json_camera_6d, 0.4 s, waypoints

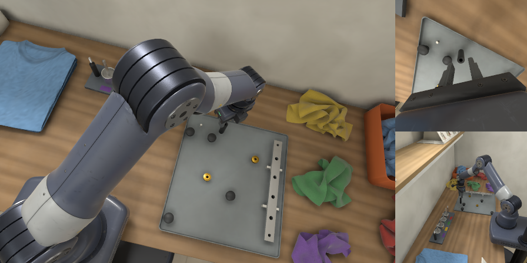R 100 -36 798, -11 37 92, 86 -42 28, 36. Base. Camera 812, 11 -37 -92
{"arm": {"position": [0.100, -0.036, 0.798], "rotation": [-0.491, -0.826, 0.277, 0.864, -0.421, 0.276], "gripper": 0.036}, "base": [0.000, 0.000, 0.000]}

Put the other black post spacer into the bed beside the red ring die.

{"arm": {"position": [0.095, -0.022, 0.837], "rotation": [-0.490, -0.828, 0.273, 0.865, -0.423, 0.270], "gripper": 0.036}, "base": [0.000, 0.000, 0.000]}
